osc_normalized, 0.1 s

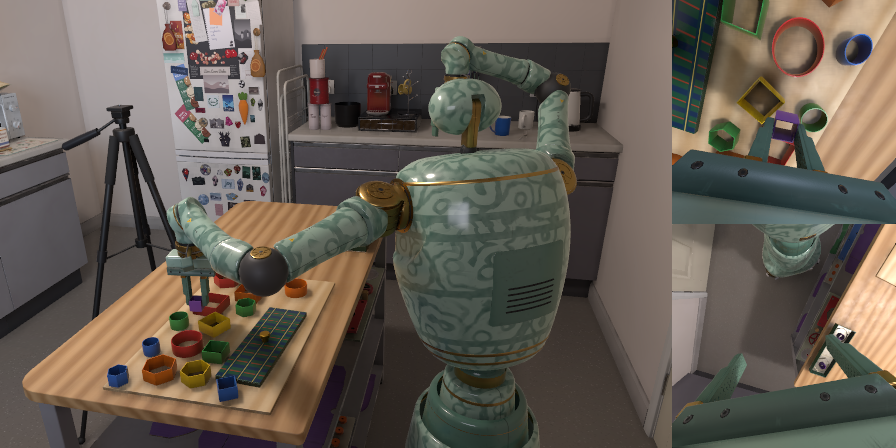R 387 -140 394, 0 0 -100, 0 100 0, 110. L 261 634 80, 0 1 -100, 45 89 1, 28. Base. Camera -890 733 695, 87 -34 -36, -37 -93 -2

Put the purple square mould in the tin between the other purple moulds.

[0.000, 0.000, 0.000, 0.000, 0.000, 0.000, -1.00, 0.082, -0.125, 0.007, 0.000, 0.000, 0.000, 0.58, 0.000, 0.000, 0.000]
